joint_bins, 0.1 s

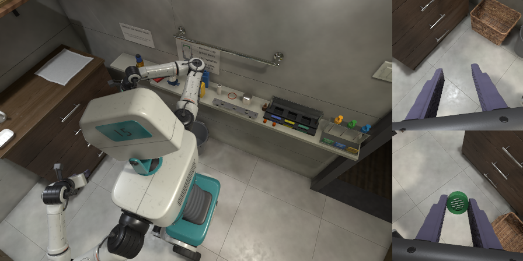R joints 101 83 -85 124 -84 70 7, 446 -286 206, 43 31 -85, 58 -82 0, 36. L joints 52 38 -37 129 -114 93 18, 444 80 184, 40 -47 -79, -77 -64 -1, 48. Torso joints 303. Base. Camera -230 213 1111, 23 -48 -85, -94 -35 -6

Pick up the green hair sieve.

128 128 128 128 128 128 128 60 128 128 128 128 128 128 128 95 128 131 128 125
